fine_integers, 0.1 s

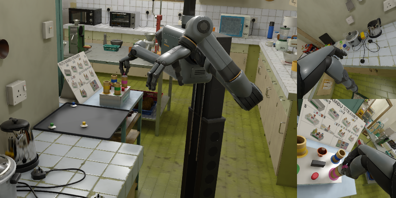R 146 -644 184, 2 -1 -100, 50 -87 2, 8, tips 17 32 124, 24 56 125, 6 56 125, -14 42 56. L 381 471 457, 0 0 -100, -100 0 0, 96, tips 17 13 122, 29 -106 123, 6 -107 125, -18 -107 121. Base. Camera 879 1476 791, -38 -87 -33, -92 38 5
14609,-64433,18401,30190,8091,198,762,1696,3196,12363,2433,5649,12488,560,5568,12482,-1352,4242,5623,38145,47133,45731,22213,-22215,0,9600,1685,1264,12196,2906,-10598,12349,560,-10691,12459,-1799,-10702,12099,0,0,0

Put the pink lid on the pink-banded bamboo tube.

14614,-64535,18005,30183,8083,191,0,1847,4800,11878,2337,4837,12187,560,4713,12084,-1342,4246,5614,38141,47144,45727,22212,-22214,3,9600,1685,1264,12196,2906,-10598,12349,560,-10691,12459,-1799,-10702,12099,5,0,1
